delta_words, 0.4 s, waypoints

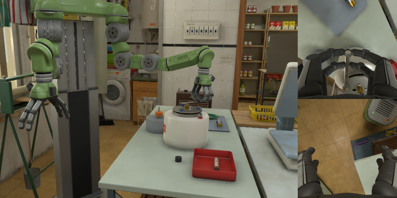R -370 296 942, -1 100 0, 49 1 87, 126, tips 19 -86 139, 18 86 140, -18 86 139, -18 -86 139. L 285 322 1422, -4 100 -3, 58 0 -81, 13, tips 18 16 130, 18 -13 130, -18 -11 131, -18 12 130. Base. Camera 503, 0 21 98, 100 -1 0

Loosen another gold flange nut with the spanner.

R right 0t500500500i500500500m500500499r500500500 L left 45 up 1 away 39 ccw 25 close 13t500488492i500520487m500518487r500481487 B500500500
